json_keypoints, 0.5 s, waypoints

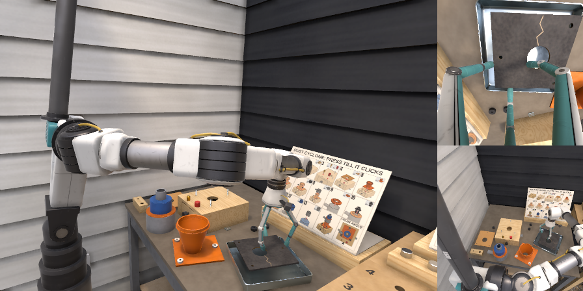R 607 -388 60, 0 0 -100, -67 74 0, 78, tips 0 -47 199, 41 23 200, -37 21 199. Base. Camera -25 -962 579, 55 81 -22, 83 -56 4
{"arm": {"points": [606.2, -388.4, 179.9, 639.3, -424.9, 60.0, 573.8, -351.8, 59.8], "thumb": [0.0, -47.4, 199.3], "index": [40.5, 23.0, 199.6], "middle": [-36.7, 21.4, 199.2]}, "base": [0.0, 0.0, 0.000]}

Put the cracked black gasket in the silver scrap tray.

{"arm": {"points": [606.0, -390.4, 167.5, 634.4, -421.8, 47.7, 578.7, -359.7, 47.2], "thumb": [0.0, -39.3, 198.5], "index": [31.3, 13.9, 198.6], "middle": [-31.8, 17.9, 198.6]}, "base": [0.1, 0.0, 0.000]}
